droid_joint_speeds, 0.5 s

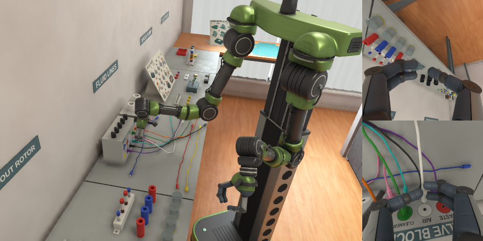R joints 8 12 90 -33 -107 -76, 537 -329 950, 15 8 -99, 47 87 14, 2, tips 0 -8 125, 12 10 130, -12 12 131. L joints 15 -17 142 -30 -97 -95, 398 337 1088, 47 -6 -88, -16 97 -15, 17, tips 0 18 129, 12 -16 130, -12 -16 130. Torso joints 758. Base. Camera 865 930 1895, -35 -77 -53, -93 37 7

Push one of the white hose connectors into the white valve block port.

[0.04, 0.13, -0.18, 0.01, 0.06, -0.01, 1.00, 0.000, 0.000, 0.000, 0.000, 0.000, 0.000, 0.000, 0.000, 0.000, 0.00, 0.00, 0.00, 0.00, 0.00, 0.00, 0.86, 0.000, 0.000, 0.000, 0.000, 0.000, 0.000, 0.000, 0.000, 0.000, 0.000, 0.000, 0.000, 0.000]
